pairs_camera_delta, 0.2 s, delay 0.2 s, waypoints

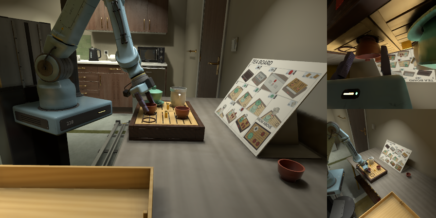R -43 -19 755, 46 88 12, 29 -28 92, 67. Base. Camera 1098, 3 -96 -28

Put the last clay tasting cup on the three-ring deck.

position x=+3 y=-12 z=-2 rotation rx=+0.2 ry=+0.0 rz=+0.0 | base forward=+0 left=+0 turn_left=+0.0
